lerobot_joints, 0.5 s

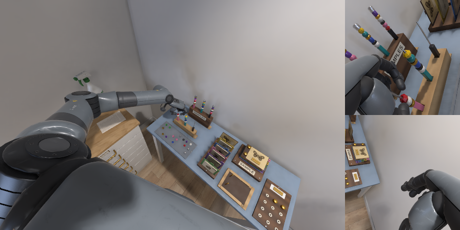R joints 62 138 -79 68 -43 86 112, 254 -681 1361, -26 -12 -96, 93 24 -28, 96, tips 17 -13 122, 29 106 123, 6 107 125, -18 107 121. L joints 44 54 -64 87 86 -38 -31, 595 175 913, 1 0 -100, -49 87 0, 11, tips 18 -27 108, 26 -65 109, 6 -44 73, -13 -40 65. Torso joints 813. Base. Head 22 53. Camera 119 27 1559, 56 22 -80, 37 -93 0
{"right_j1.pos": 61.7, "right_j2.pos": 138.2, "right_j3.pos": -79.0, "right_j4.pos": 67.9, "right_j5.pos": -42.9, "right_j6.pos": 86.1, "right_j7.pos": 112.0, "right_grip.pos": 100, "right_thumb_x.pos": 16.8, "right_thumb_y.pos": -12.7, "right_thumb_z.pos": 121.9, "right_index_x.pos": 29.1, "right_index_y.pos": 106.0, "right_index_z.pos": 123.5, "right_middle_x.pos": 5.6, "right_middle_y.pos": 107.0, "right_middle_z.pos": 124.6, "right_ring_x.pos": -18.0, "right_ring_y.pos": 106.8, "right_ring_z.pos": 121.1, "left_j1.pos": 43.5, "left_j2.pos": 54.1, "left_j3.pos": -64.0, "left_j4.pos": 87.5, "left_j5.pos": 86.0, "left_j6.pos": -37.6, "left_j7.pos": -31.0, "left_grip.pos": 12, "left_thumb_x.pos": 17.6, "left_thumb_y.pos": -26.7, "left_thumb_z.pos": 107.7, "left_index_x.pos": 25.6, "left_index_y.pos": -64.8, "left_index_z.pos": 109.3, "left_middle_x.pos": 5.6, "left_middle_y.pos": -43.6, "left_middle_z.pos": 72.7, "left_ring_x.pos": -13.2, "left_ring_y.pos": -40.4, "left_ring_z.pos": 64.7, "t1.pos": 812.6, "forward.pos": 0.0, "left.pos": 0.0, "turn_left.pos": 0.0, "pan.pos": 21.8, "tilt.pos": 52.9}

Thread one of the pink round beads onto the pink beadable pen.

{"right_j1.pos": 61.6, "right_j2.pos": 138.2, "right_j3.pos": -78.9, "right_j4.pos": 68.0, "right_j5.pos": -42.9, "right_j6.pos": 86.2, "right_j7.pos": 112.1, "right_grip.pos": 100, "right_thumb_x.pos": 16.8, "right_thumb_y.pos": -12.7, "right_thumb_z.pos": 121.9, "right_index_x.pos": 29.1, "right_index_y.pos": 105.9, "right_index_z.pos": 123.5, "right_middle_x.pos": 5.6, "right_middle_y.pos": 107.0, "right_middle_z.pos": 124.6, "right_ring_x.pos": -18.0, "right_ring_y.pos": 106.8, "right_ring_z.pos": 121.1, "left_j1.pos": 37.7, "left_j2.pos": 64.9, "left_j3.pos": -63.2, "left_j4.pos": 107.7, "left_j5.pos": 63.3, "left_j6.pos": -35.1, "left_j7.pos": 1.5, "left_grip.pos": 11, "left_thumb_x.pos": 17.7, "left_thumb_y.pos": -26.9, "left_thumb_z.pos": 107.6, "left_index_x.pos": 25.9, "left_index_y.pos": -64.9, "left_index_z.pos": 109.3, "left_middle_x.pos": 5.6, "left_middle_y.pos": -43.6, "left_middle_z.pos": 74.9, "left_ring_x.pos": -13.2, "left_ring_y.pos": -40.5, "left_ring_z.pos": 65.9, "t1.pos": 812.4, "forward.pos": 0.0, "left.pos": 0.0, "turn_left.pos": 0.0, "pan.pos": 21.8, "tilt.pos": 52.9}
